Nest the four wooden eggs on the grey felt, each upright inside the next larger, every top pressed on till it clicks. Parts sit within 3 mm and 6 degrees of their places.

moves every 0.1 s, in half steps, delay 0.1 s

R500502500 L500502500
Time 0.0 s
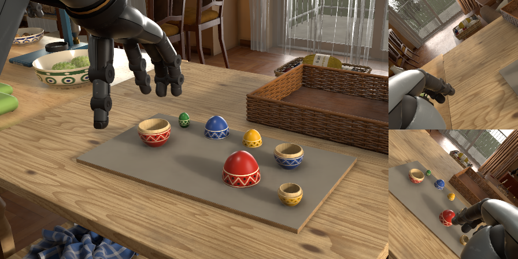C524 R476559400500600500547500588096t517487622i529606624m506607625r482607621e429567318 L409551505500600500453500412096t517513622i529394623m506393625r482393621e309520492

B505500500
B518500500
B533500500
B544500500
B547500500
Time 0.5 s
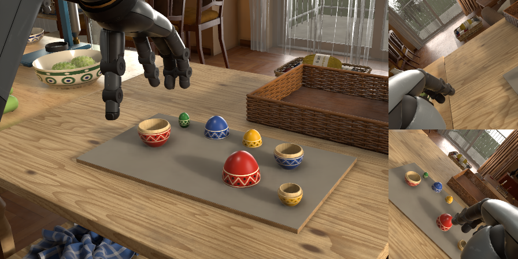C524 R480558408500600501547499588096t517487622i529606624m506607625r482607621e432567324 L413551513500600500453500412096t517513622i529394623m506393625r482393621e312520498

B543500500
B530500500
B513500500
hold
hold
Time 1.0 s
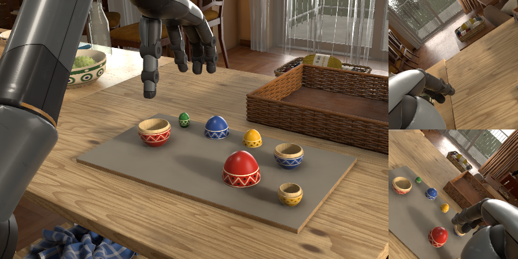C524 R488559424500600500547500588096t517487622i529606623m506607625r482607621e441567341 L421552529500600499453499412096t517513622i529394623m506393625r482393621e321520515

hold
hold
hold
hold
hold
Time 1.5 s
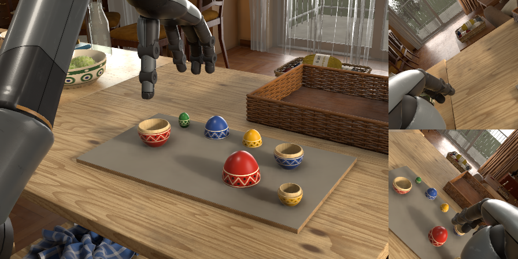C524 R488559423500600500547500588096t517487622i529606623m506607625r482607621e441567340 L421552528500600500453500412096t517513622i529394623m506393625r482393621e321520514

hold
hold
hold
Rr500499500
Rr502480501
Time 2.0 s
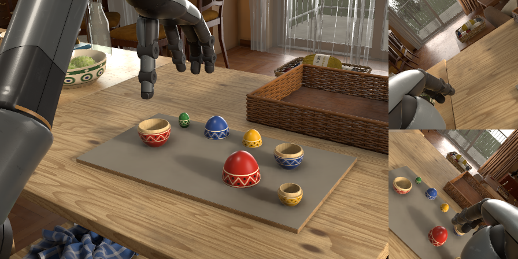C524 R488559423500600500547500588096t517487622i529606623m506607625r482607621e441567341 L421552528500600500453500412096t517513622i529394623m506393625r482393621e321520514

Rr504449488
Rr505438458
Rr503459449
Rr500486462
hold
